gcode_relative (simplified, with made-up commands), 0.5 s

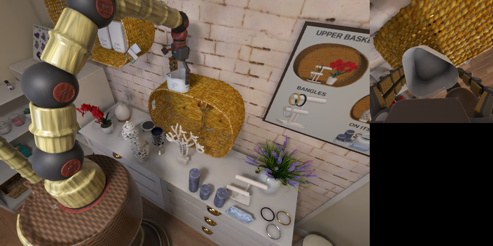R 695 -51 612, 0 0 -100, -53 -85 1, 132. Base. Camera -52 -469 1113, 63 33 -70, 46 -89 0

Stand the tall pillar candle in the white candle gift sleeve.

G91 G1 X-2.6 Y-1.4 Z34.9
